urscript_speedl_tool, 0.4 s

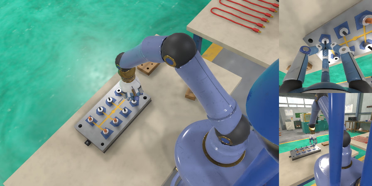R -136 1023 643, 0 100 0, -99 0 16, 2, tips 0 -10 146, 8 4 146, -7 4 147. Base. Camera 1965, -9 84 54, 99 10 0

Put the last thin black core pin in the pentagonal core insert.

speedl(in_tool([0.000, 0.000, 0.021, 0.00, 0.00, 0.00]), a=5)
rq_move(255)
set_thumb([0.000, 0.000, 0.000])
set_index([0.000, 0.000, 0.000])
set_middle([0.000, 0.000, 0.000])
set_base([0.000, 0.000, 0.000])
